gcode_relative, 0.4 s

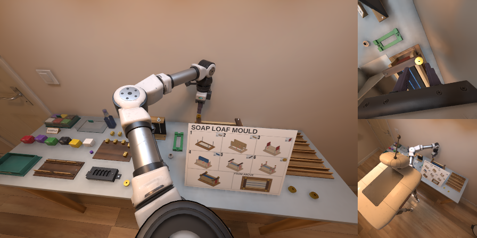R 816 -56 1048, 0 0 -100, 98 -20 0, 40. Base. Camera 253 8 1487, 73 7 -68, 10 -100 0

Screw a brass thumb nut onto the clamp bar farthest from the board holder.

G91 G1 X3.7 Y0.2 Z-21.6 A0.1 B-0.2 C17.4 S39.8
